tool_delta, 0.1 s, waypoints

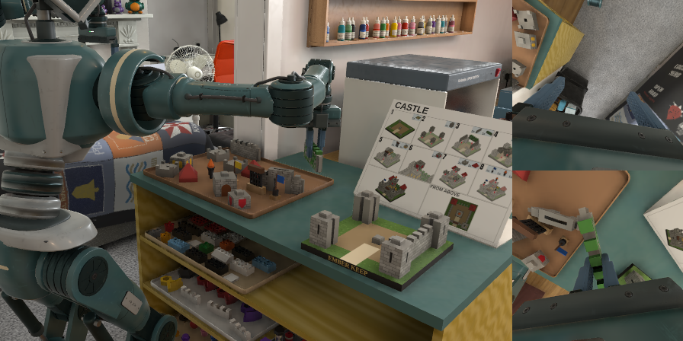R 160 380 1237, 0 100 2, 99 0 16, 16. L -493 220 1604, 0 100 0, -93 0 38, 110. Base. Camera 1322, 1 33 94, 100 -2 0

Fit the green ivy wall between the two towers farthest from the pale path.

R398568489500500466494 L500500500 B501500500
